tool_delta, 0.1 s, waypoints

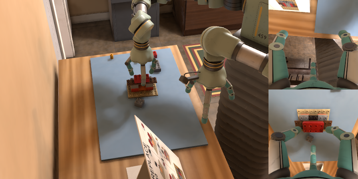R -7 959 1138, -1 100 1, 91 2 -42, 75, tips 0 -46 147, 40 23 147, -39 22 147. L 206 822 834, 0 100 0, -69 0 72, 142, tips 0 82 147, 71 -41 147, -71 -41 147. Base. Camera 1066, -3 67 74, 100 4 0

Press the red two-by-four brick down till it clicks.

R516491499498500500471t500517500i486492500m514492500 L500500500500500500500 B500500500
